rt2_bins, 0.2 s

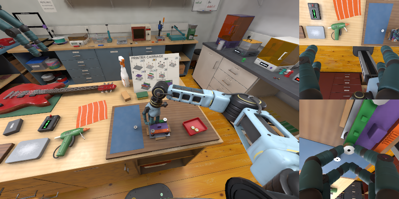R 444 -63 950, -10 26 -96, -93 -36 0, 13, tips 18 -15 129, 19 14 130, -19 5 126, -19 -5 126. L 475 304 1351, 0 0 -100, 0 -100 0, 112, tips 19 66 131, 19 -66 131, -19 -66 131, -19 66 131. Base. Head -10 45. Camera 133 -13 1449, 69 -12 -71, -17 -98 0

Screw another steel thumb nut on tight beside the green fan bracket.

0 133 128 128 128 128 46 255 128 128 128 128 128 128 128 128 128 128 128 128 128 128 128 128 128 128 0 128 128 128 128 128 128 128 128 128 128 128 128 128 128 128 128 128
